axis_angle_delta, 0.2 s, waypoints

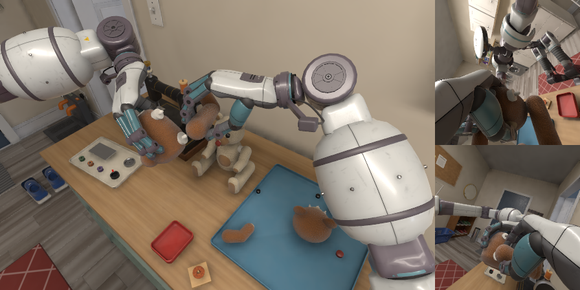R 666 204 348, -36 52 -77, -20 77 61, 36, tips 22 30 153, 31 86 154, 7 86 154. L 613 288 302, 14 -60 -79, 80 53 -27, 81, tips 16 -9 153, 31 -110 155, 6 -111 154. Base. Camera 385 -106 678, 53 50 -69, 65 -76 -6

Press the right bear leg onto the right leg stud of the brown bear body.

right position: 0.0 0.0 -0.1; rotation: -0.89 0.22 -0.40 0.4; gripper: 2.1; thumb: 0.6 4.6 -1.9; index: -0.1 -2.9 -0.9; middle: 0.0 -1.4 -0.4
left position: 0.0 0.0 0.1; rotation: -0.92 -0.13 0.37 0.3; gripper: 6.8; thumb: 0.6 -5.1 -1.1; index: -0.2 3.5 -0.4; middle: 0.0 1.8 -0.2
base: 0.1 0.0 0.0
